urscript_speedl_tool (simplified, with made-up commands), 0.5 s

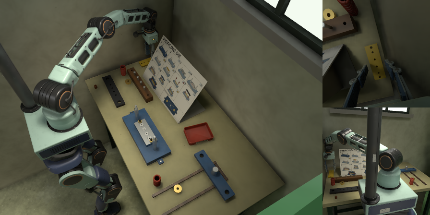R -52 1045 1189, 0 100 0, -47 0 88, 60. Base. Camera 1099, 1 80 60, 100 -2 0

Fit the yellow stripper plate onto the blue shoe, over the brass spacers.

speedl(in_tool([0.002, -0.002, 0.049, 0.00, 0.00, 0.00]), a=5)
rq_move(144)
set_base([0.000, 0.000, 0.000])
